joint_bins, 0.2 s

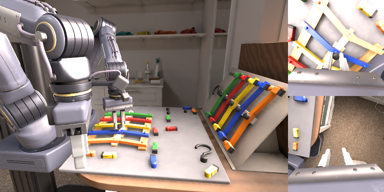R joints 33 7 10 94 -21 72 -37, 381 -429 984, 0 0 -100, 34 -94 0, 34. L joints -36 43 12 100 -27 57 4, 357 -74 881, -1 1 -100, -87 -50 0, 19. Torso joints 448. Base. Camera 544 -708 1190, -12 95 -27, 99 12 -2

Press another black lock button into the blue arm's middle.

128 128 128 128 128 128 128 78 128 129 127 129 127 126 128 1 128 128 128 128
